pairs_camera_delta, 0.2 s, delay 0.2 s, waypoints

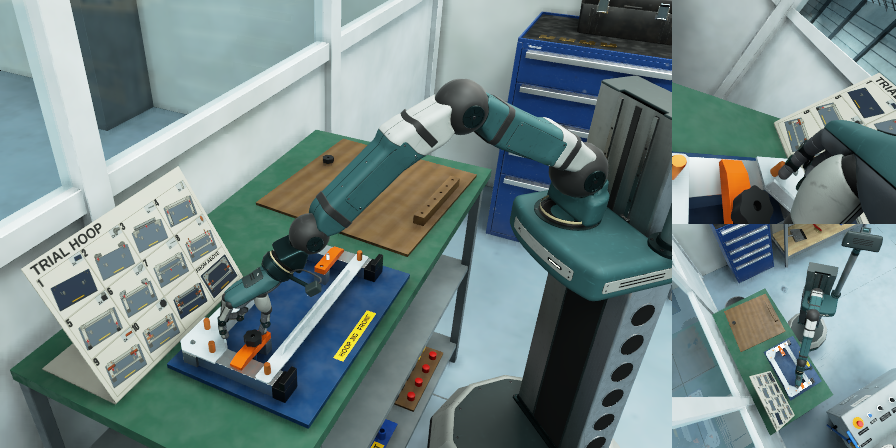R -183 206 1211, -16 85 50, -93 4 -35, 41, tips 14 5 125, 15 77 126, 6 44 74. Base. Camera 1746, 1 -83 -55

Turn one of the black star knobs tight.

position x=+11 y=+12 z=-17 rotation rx=+0.2 ry=-1.0 rz=-1.2 grip=-20 thumb thumb_x=+1 thumb_y=+11 thumb_z=+0 index index_x=+0 index_y=+0 index_z=+0 middle middle_x=+0 middle_y=+0 middle_z=+0 | base forward=+0 left=+0 turn_left=+0.0
